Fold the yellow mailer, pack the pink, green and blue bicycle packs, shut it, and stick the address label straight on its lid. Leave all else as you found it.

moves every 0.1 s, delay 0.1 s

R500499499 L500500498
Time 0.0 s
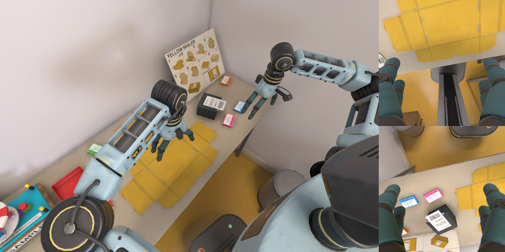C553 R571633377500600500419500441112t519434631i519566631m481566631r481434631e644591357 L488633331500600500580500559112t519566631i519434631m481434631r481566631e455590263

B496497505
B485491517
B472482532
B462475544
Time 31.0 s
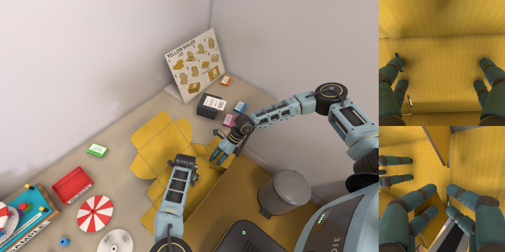C553 R533691343460585467555552565012t519486632i519514631m481514631r481487631e626613368 L498699318500600501567499574105t519560632i519439631m481440631r481558632e492615247

R492502475506496485500
R496502477507497485500r500498500
R499501484506498490500 Lt500496501i500510502r500493502
R500501494503499496500r500497501 Lt500497501i500509502m500507502
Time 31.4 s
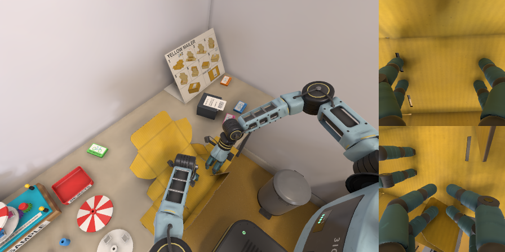C553 R530692335477593470560537571012t519486632i519514631m481514631r481487631e612610366 L498699318500600501567499574104t519559632i519439631m481440631r481558632e492615247

R501500506498501505500 Li500508502r500494502
R502498518494503512500 Li500507502m500506501r500495501
R505497526492505516500 Lt500498500m500505501
R508497528494505517500e541507506
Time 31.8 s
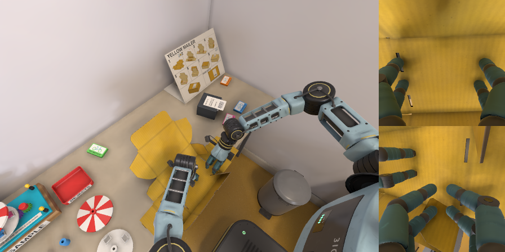C553 R530691338471590468558543569012t519486632i519514631m481514631r481485631e613610367 L498699318500600501567499574104t519560632i519439631m481440631r481558631e492615247

R506498521497504512500e528504503 Li500506502
Rr500501500 Lt500499500i500505501m500504501r500497501
R500500502 L502510496i500504501m500502501r500498501
Lt500501500i500503501r500499501
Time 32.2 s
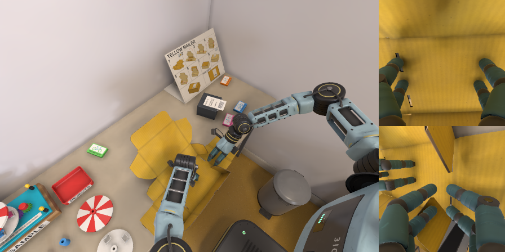C553 R532690344458584467555553565012t519486632i519514631m481514631r481485631e624612368 L498699318500600501567499574105t519560631i519439631m481440631r481558631e492615247

R500500499500500500500 Lm500501501r500500501
Ri500501501m500501500 Li500502501
R515500500502501501500t500489500i500511501m500512500r500489500
R537500502506503501500i500511500 Lm500499500
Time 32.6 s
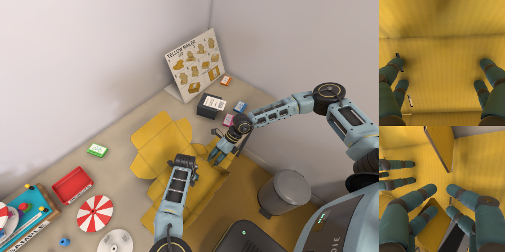C553 R532690344458584467555553565013t519485632i519515631m481515631r481486631e625613368 L498699318500600500567499574105t519560631i519439631m481440631r481559632e492615247

R555499505507505504500m500509500
R561499508505505507500 Lm500501500
R558502514498505512500
R553505520491506517500
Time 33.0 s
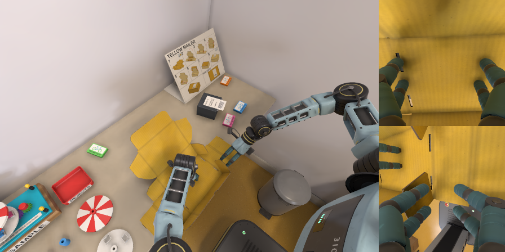C553 R550690347451584475555552565034t519475632i519525631m481525631r481475631e642611366 L498699318500600501567499574105t519560631i519439631m481440631r481559632e492615247

R547507529486505520500
R543508535483504519500
R533510535483503517500 Lm500500501
R523513527486502514500
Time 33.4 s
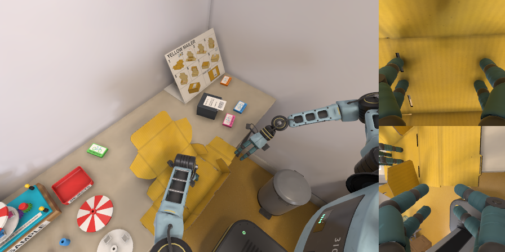C553 R567693356433566465545573552034t519475632i519525631m481525631r481475631e663613358 L498699318500600501568499574105t519560631i519439631m481440631r481559632e492615247

R510518516490501510500
R501523506494500506500
R491521495497500503500 Lt500499500i500504501m500502500r500499500
R483514486 Lr500498501
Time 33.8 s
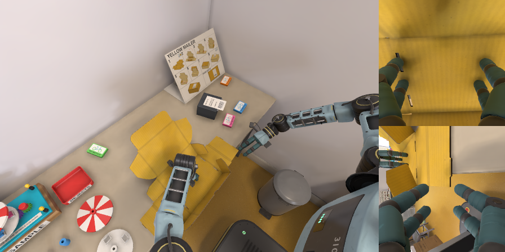C553 R570699361426553459536583542034t519475632i519525631m481525631r481475631e661616359 L498699318501600500567499574105t519560631i519439631m481440632r481558632e492615247

R480499482502500499500 Lm500503501
R481485482506500496500 Lm500502501r500498501
R484469484510500492500 Li500503501r500499500
R486457484514500488500 Lt500500501i500502501m500501500
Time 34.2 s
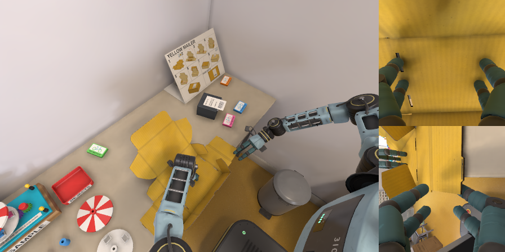C553 R564698356427556461538581545035t519475632i519525631m481525631r481475631e658617360 L498699318500600500568499574105t519560631i519439631m481440631r481559632e492615247

R484450481517500487500 Lt500501500
R481449478519500486500 Li500502501m500500501r500500501
R477453475518500486500
R474457472516501487500i500498500
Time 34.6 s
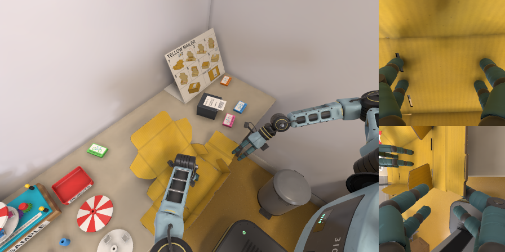C553 R559682349438573473549564559037t519475632i519527631m481525631r481475631e663611358 L498699318500600501568499574106t519560631i519439631m481440631r481559631e492615247

R471464468513501490500e464485517 Le501506501
R469470463509501494500i500497500e457483518 Lt500499500i500503501m500502500r500498500
R468477460505501497500i500496500e449483515 Lt500498501i500505502m500503501r500497501
R466484458502500499500
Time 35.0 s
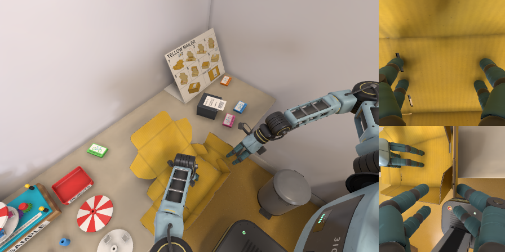C553 R549670339447583485556548567037t519475632i519527631m481525631r481475631e652606363 L498699318501600500568500574105t519560631i519439631m481440632r481559631e492615247

R480493473
R501502500i500496499 Lt500499500i500504501m500502500r500498500
R520509524 Lt500497501i500507502m500505501r500495501
R529514535 Lt500496501i500508502m500506502r500493502
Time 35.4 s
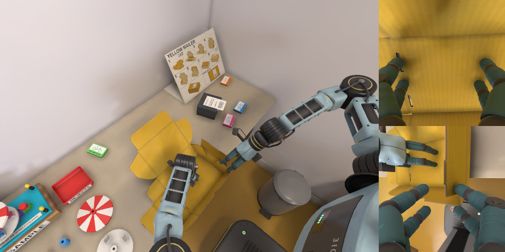C553 R543668331448584486557547568035t519475632i519526632m481525631r481475631e641603367 L498699318500600500568500574105t519560631i519439631m481440632r481559631e492615247

R529519535499500500500 Lt500497501i500507502m500505502r500494502
R525523532498500501500 Li500506502m500504502r500496502
R522522528 Lt500498500i500505501m500504501
R519516524i500501500 Lr500497501
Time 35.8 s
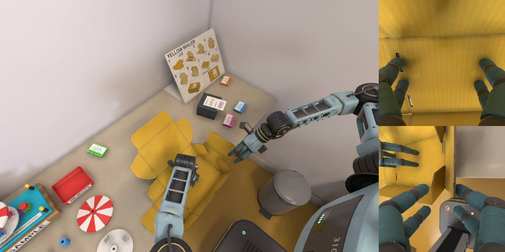C553 R554675344446583484556549567033t519475632i519524631m481525631r481475631e655607362 L498699318500600500568500574105t519560632i519439631m481440632r481559632e492615247

R519504522501500499500i500502500 Lt500498501i500506502r500496501
R518490523503501498500 Lt500499501i500505502
R515483521505500497500 Li500504502m500502501r500498501
R508481516505500496500 Lt500499500i500503501
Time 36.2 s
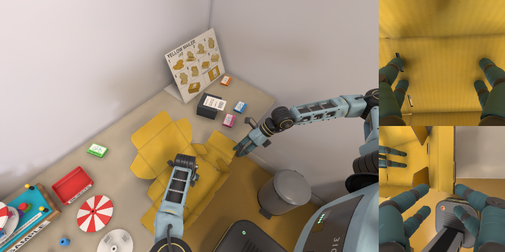C553 R561675353447584485557548567034t519475632i519525631m481525631r481475631e663609358 L498699318500600501568500574104t519560632i519439631m481440631r481559631e492615247

R492484508507500495500 L502508497i500505501m500503501r500497501
R474487500509501494500 L502505497t500497501i500507502m500505502r500495502
R457489493512501493500e444481525 L502501497m500505501r500495501
R446489489514501492500e425474525 L502497497t500498501i500505502m500504501r500496501
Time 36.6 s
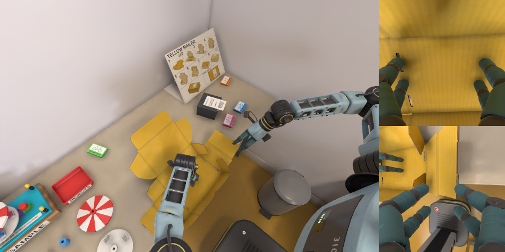C553 R557670356452588493559538571035t519475632i519525631m481525631r481475631e661608359 L498699318500600500568500574104t519560632i519439631m481440632r481559632e492615247

R453490489512501494500e433477517 L502496497i500506502r500496501
R472494492e459487508 Lt500498500i500505501m500505501r500496501
R490497496503501499500e485496503
R500499498 Lt500503499i500496499m500496499r500505499
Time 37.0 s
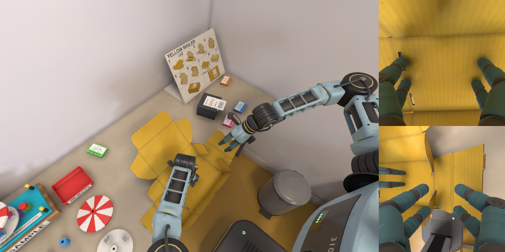C553 R543668354459591504562525574035t519475632i519525631m481525631r481475631e640601367 L499698317501600500568500574097t519558632i519444633m481444632r481555633e491614246

Li500494498
Lr500506498
Lr500503499
hold
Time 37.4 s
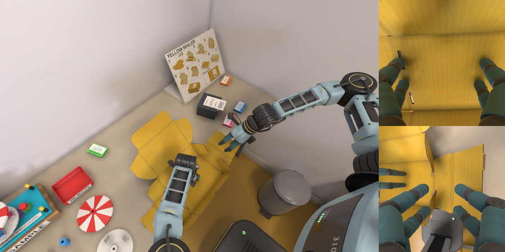C553 R543667354459591504563525574035t519475632i519525631m481525631r481475631e639601367 L499698317500600500568500574103t519560631i519441631m481441632r481559632e491614246

R501500498 L500500498
hold
hold
R500500498 L500500498
hold
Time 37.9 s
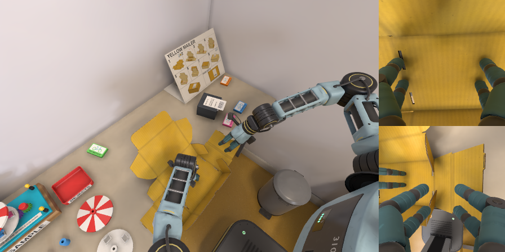C553 R543668353459591504563525574035t519475632i519525631m481525631r481475631e639601367 L499698317500600500568500574105t519560631i519439631m481440632r481560631e491614246

hold
R481503486505493499500t500502499i500499500m500499499r500502499 L491492485500488497500t500494500i500508501m500506500r500493500
R462508474510487498500t500506498i500494499m500493498r500507498 L481485471500477493500t500489500i500513501m500511500r500489500
R447511464514482498500t500502500i500497500m500497500r500502500e426493498 L473480460500468490500t500489500i500512500r500489500
R443511462515481498500t500504499i500494499m500494499r500506499e422494490 L470480457500466489500t500490499i500511499m500510499r500489499
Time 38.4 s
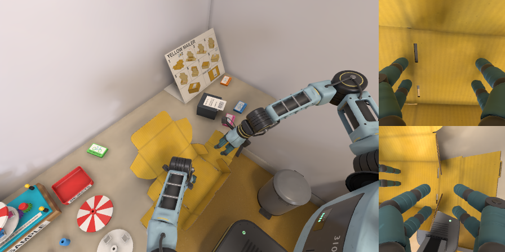C553 R536670349460592507556518581029t519478630i519523631m481522630r481478630e631600368 L495695312505600501555497584089t519552632i519448632m481447632r481553631e488613242

R447511464514482499500t500499501i500501501m500501501r500499501e429498485 L470483460500465489500t500489500i500510500m500510500r500489500
R455513468512485499500i500501501e438502482 L470486466499464489500t500489500i500511500m500511500r500488500
R466523474508489500500e451510483 L469492473499464488500t500488500i500512500m500512500r500488500
R476535480505493500500i500501500e462517485 L467496478499464488500t500488500i500511500m500511500r500488500
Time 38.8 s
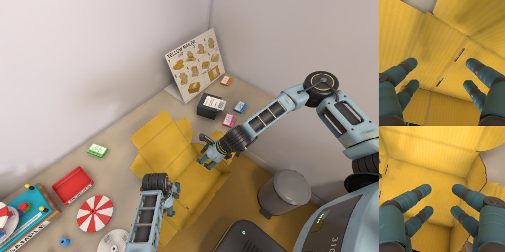C553 R517674338461591513539503592028t519478631i519522631m481522631r481479631e606598364 L484689299517598505514492599063t519539631i519460631m481459631r481540631e482610225

R486546487e472524488 L466499481500465488500t500495500i500510500m500511500r500490500
R493550493 L466500483500465488500t500495500i500505500m500505500r500495500
R499542497 L465501488500467489500i500504500m500505500r500497500
R501531499 L463503494500470490500t500494499i500506499m500506499r500494499
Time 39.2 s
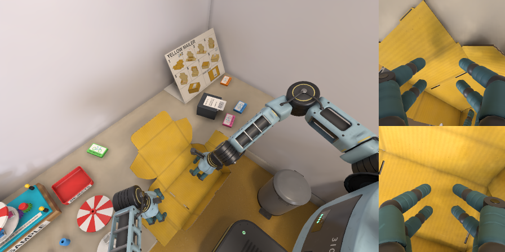C553 R512690333461591514535500594029t519478631i519523631m481522631r481478631e594605360 L472689293527595515471494595045t519530631i519470631m481469632r481530631e481612216

R502522500 L461506504500475492500t500499500i500501500m500501500r500499500
R502518500 L462508512500479494500m500501500
R501512501 L472509517500485496500i500499500r500501500
L484509519500489498500
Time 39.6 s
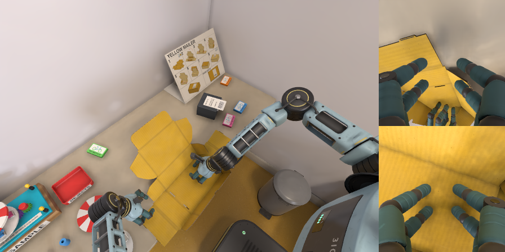C553 R512696333460591515534500594029t519478631i519523631m481522631r481478631e593611359 L459691295532592523443499582040t519528631i519472631m481472631r481528631e482616220

L499510520500494499500
Rr500499501 L509510521
L511507515
hold
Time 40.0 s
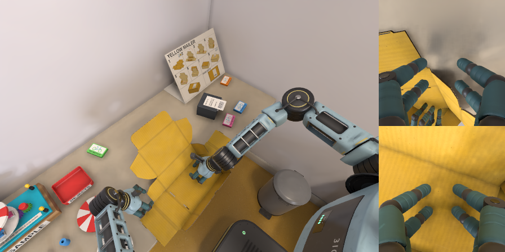C553 R512696333461591514534500594029t519478631i519523631m481522630r481478630e593611358 L458694301532591526437500578040t519528631i519472631m481472631r481528631e484620229

Rr500499501
Rm500501502
L500499501
Rr500498502
hold
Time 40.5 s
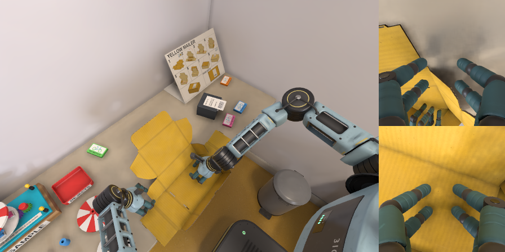C553 R512696333461591514535500594029t519478631i519523631m481522630r481478630e593611358 L459695302531591526437500578040t519528631i519472631m481472631r481528631e485620229

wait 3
L501500501
Rm500502502 L501500502
hold
hold
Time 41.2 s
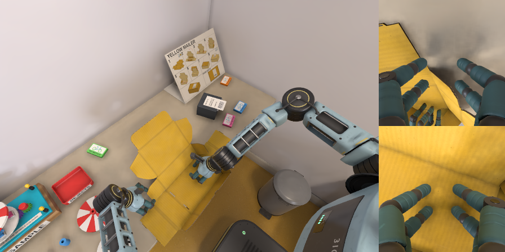C553 R512696333461591514534500594029t519478631i519523631m481522631r481478631e593611358 L459695303531591526437499578040t519528631i519472631m481472631r481528631e485620230

R501509500
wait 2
Rr500497502 L509497494502508503500
Rm500503502 L518493489504515506500
L524491486506522508500
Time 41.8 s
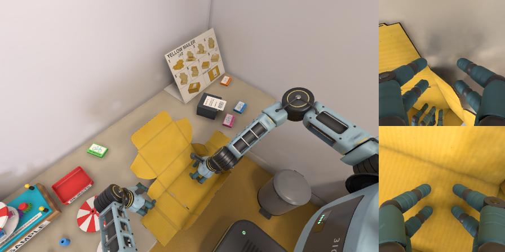C553 R512696333461591514535500594029t519478631i519523631m481522631r481478631e592611358 L461694302531592525441497581040t519528631i519472631m481472631r481528631e484620229

Rr500497501 L523490488508524509500
L521493493510525509500
Rr500496501 L518495498512526509500e498495481
Rm500503501 L514497503513526510500
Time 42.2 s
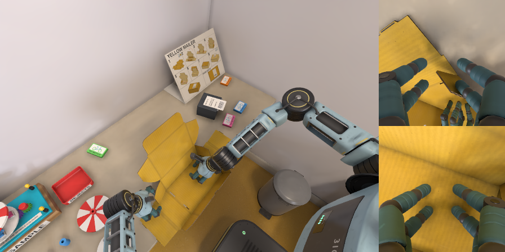C553 R512696333461591515535500594029t519478631i519523631m481522631r481478631e592611358 L467691298528592526463485592040t519528631i519472631m481472631r481529631e482617218

L512498506513525512500
Rr500496501 L510499508512525513500
L508499509512524514500
L508499510511524515500
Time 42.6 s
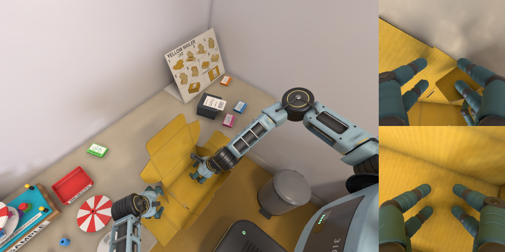C553 R512696333461591515535500594029t519478631i519523631m481522631r481478631e592611358 L472690300524591533500466594040t519528631i519472631m481472631r481528631e481616213

Rr500495502 L510499510511524515500
L516499509510524516500
L522499507509523517500
L526500507506522518500r500501501
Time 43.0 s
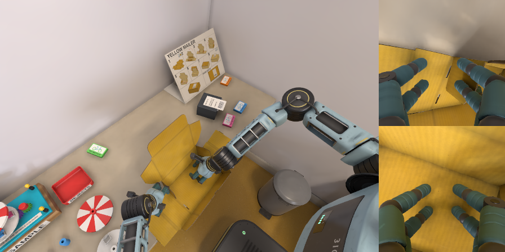C553 R512696333461591515535500594029t519478631i519523631m481522631r481478631e592611358 L476690303517590539534457584040t519528631i519472631m481472631r481528631e481616211

L527501510504521519500
Rr500494502 L521504516499517518500
Rm500503502 L515506522495513517500
L508508524492507513500e502494540
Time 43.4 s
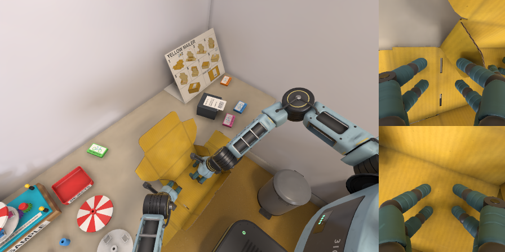C553 R512696333461591515535500594029t519478631i519523631m481523631r481478631e592611358 L483690306508591541559463572039t519527631i519472631m481472631r481529632e481615212

L505508522492502510500r500500499
Rr500494502 L502505515494499506500
L500502506498499502500
Rr500494502 L496496491505501500500t500502500
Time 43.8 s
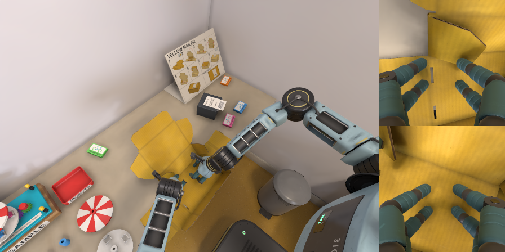C553 R512696333461591514535500594029t519478631i519523631m481522631r481478631e592611358 L485693313497595532567478571040t519528631i519472631m481472631r481528631e482613224

Rm500504502 L491492478512503498500
L485491471514503499500
Rm500505502 L480493470513503500500
L475496474510502501500t500499500
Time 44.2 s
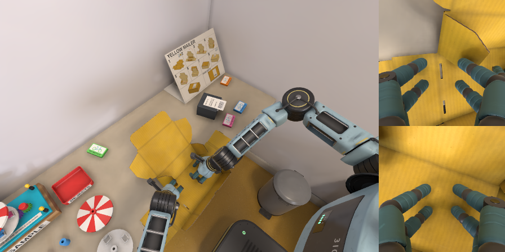C553 R512696333461591515535500594029t519478631i519523631m481522631r481478631e592611358 L482691306499590543568469566041t519529631i519472631m481472631r481529631e481613214

L474499478508502502500
L481500486
hold
Rm500505502r500493502
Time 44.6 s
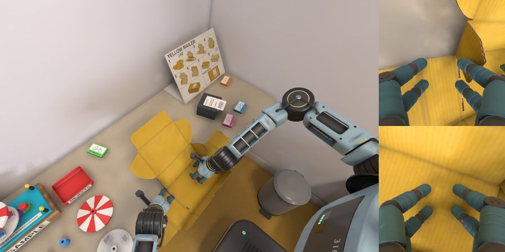C553 R512696333461591515535500594029t519478631i519523631m481522631r481478631e592611358 L474690299499586551570464561041t519529631i519472631m481472631r481529631e482614201

L500500500
hold
Lt500499500i500501500m500502500r500499500
L506500487499499501500t500488500i500512500m500512500r500489500
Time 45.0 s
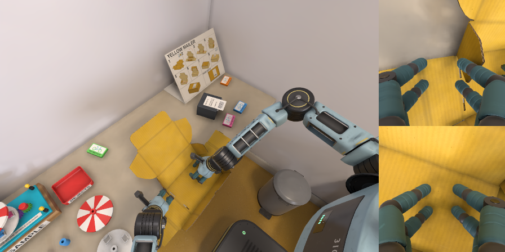C553 R512696333461591515535500594029t519478631i519523631m481522631r481478631e592611358 L474690299499586551570464561041t519529631i519472631m481472631r481529631e482614201

L515500466498497502500t500488500m500512500
L523499447497496503500t500489500i500511500m500511500r500488500
Rm500506502r500493502 L527499439497496503500i500505500r500495500
L530501439496495503500i500503500r500496500
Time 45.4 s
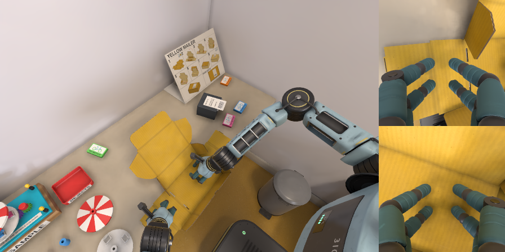C553 R512696333461591515535500594029t519478631i519523631m481522631r481478631e592611358 L478689287495587550569467564017t519516631i519483631m481484631r481517631e484613192

Rr500492502 L534506442495493504500t500496499i500505498m500506498r500496499
L538510450494493505500t500499500i500501500m500501500r500498500
L540516459495493505500
L538518472496495503500
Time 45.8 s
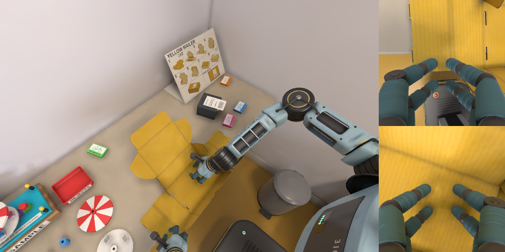C553 R512696333461591515535500594029t519478631i519523631m481522631r481478631e592611358 L490692267486589544566475571011t519513631i519486630m481487631r481514631e492613174

L533517483497496502500t500501500
L528513499m500499500e492506513
Rr500491502 L525508515
L518503526500500498500
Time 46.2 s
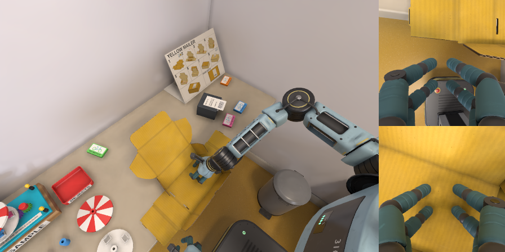C553 R512696333461591515535500594029t519478631i519523631m481522631r481478631e592611358 L501697261482589541563479575013t519514631i519485631m481486631r481514631e494615171

L510500529502500496500
L497496528505501491500
L484490528509503484500
Rm500507502 L477486532511504480500
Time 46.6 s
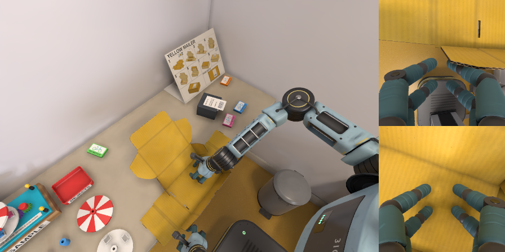C553 R512696333461591514535500594029t519478631i519523631m481522631r481478631e592611358 L503697271488589544562472574013t519514631i519485631m481486631r481514631e488617181

Rr500491502 L476484538511504479500
L480485544508505481500
L483486546504505484500e484493539
Rr500490502 L490489546499506486500t500501500e484495547
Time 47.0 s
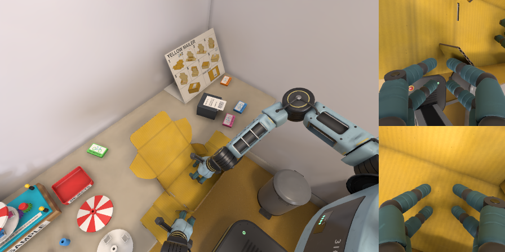C553 R512696333461591515535500594029t519478631i519523631m481522631r481478631e592611358 L497692284512584552556451566012t519514631i519485631m481486631r481514631e486614185

L497493544494506489500e487500549
L508497537489507492500e490500553
L518501529485507496500r500502501
L523503520482506499500
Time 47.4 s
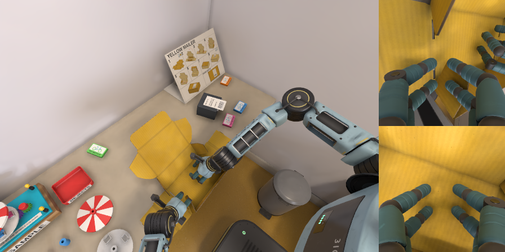C553 R512696333461591515535500594029t519478631i519523631m481522631r481478631e592611358 L497690298527586544555449566013t519515631i519485631m481486631r481513630e482613202

L524503514481505502500
Rr500490502 L518503508485503503500r500502501
L510502504r500503501
Rm500508502r500490502 L499500499501500500500
